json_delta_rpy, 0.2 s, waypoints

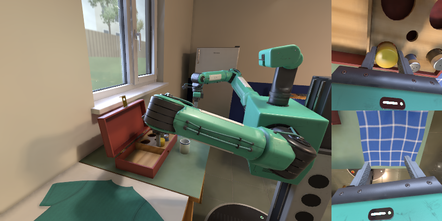R 441 -301 184, 0 0 -100, 15 -99 0, 80. L 576 29 62, -1 0 -100, -1 -100 0, 47. Base. Camera 290 775 516, 31 -90 -31, -94 -33 2

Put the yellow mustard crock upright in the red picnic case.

{"right": {"position": {"x": 1.4, "y": 75.2, "z": -16.5}, "grip": 0.75}, "left": {"position": {"x": 2.0, "y": 1.1, "z": 31.3}, "rotation": {"roll": 0.1, "pitch": -0.1, "yaw": 0.4}, "grip": 0.52}, "base": {"forward": 0.7, "left": 0.4, "turn_left": 0.0}}
